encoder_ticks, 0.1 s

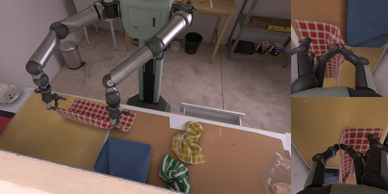R joints 80 47 -87 53 -76 -4 -84, 644 -474 1017, 11 -1 -99, -99 2 -11, 0, tips 0 -8 145, 23 77 145, 0 7 148, -23 84 143. L joints 92 -17 -129 37 -63 27 -33, 661 -53 1017, 9 0 -100, 99 -8 9, 0, tips 0 11 143, 23 -78 145, 0 -1 146, -23 -78 145. Torso joints 895. Base. Camera 1156 227 1979, -59 -13 -79, -22 98 1
2962,2588,1056,2654,1182,2002,1096,0,0,-8,145,23,77,145,0,7,148,-23,84,143,3095,1852,581,2466,1337,2360,1677,0,0,11,143,23,-78,145,0,-1,146,-23,-78,145,895,0,0,2048

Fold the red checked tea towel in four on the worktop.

2942,2618,1065,2714,1173,1992,1136,0,0,17,131,23,77,145,0,-31,122,-23,89,140,3094,1875,592,2511,1340,2348,1661,0,0,-9,132,23,-79,145,0,30,123,-23,-78,145,895,0,0,2048
